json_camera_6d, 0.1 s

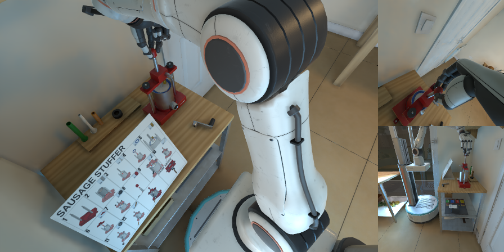R -137 -282 755, 6 52 85, 31 -82 48, 17, tips 21 47 176, 35 85 178, 8 85 177, -14 61 80, -31 59 73. Base. Camera 1614, -5 -51 -86
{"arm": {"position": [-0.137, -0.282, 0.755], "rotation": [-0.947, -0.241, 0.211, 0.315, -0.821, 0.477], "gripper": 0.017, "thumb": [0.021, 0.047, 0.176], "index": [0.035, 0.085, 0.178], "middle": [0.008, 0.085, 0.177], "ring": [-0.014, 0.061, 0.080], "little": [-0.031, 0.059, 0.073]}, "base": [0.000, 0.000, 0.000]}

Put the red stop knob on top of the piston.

{"arm": {"position": [-0.137, -0.280, 0.758], "rotation": [-0.948, -0.244, 0.206, 0.314, -0.823, 0.472], "gripper": 0.002, "thumb": [0.023, 0.059, 0.173], "index": [0.033, 0.078, 0.176], "middle": [0.009, 0.081, 0.176], "ring": [-0.014, 0.062, 0.079], "little": [-0.030, 0.059, 0.073]}, "base": [0.000, 0.000, 0.000]}
